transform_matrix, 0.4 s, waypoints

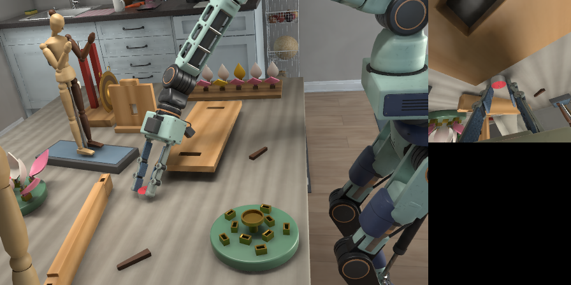R 666 313 31, 29 58 -77, -90 44 0, 36. Base. Camera 297 1102 564, 20 -87 -46, -98 -17 -10
matrix: -0.334 -0.898 0.286 0.666 -0.689 0.439 0.577 0.313 -0.644 -0.004 -0.765 0.031; gripper: 0.036
base: 0.000 0.000 0.000

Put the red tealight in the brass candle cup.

matrix: -0.317 -0.909 0.271 0.653 -0.696 0.417 0.584 0.319 -0.644 -0.004 -0.765 0.145; gripper: 0.032
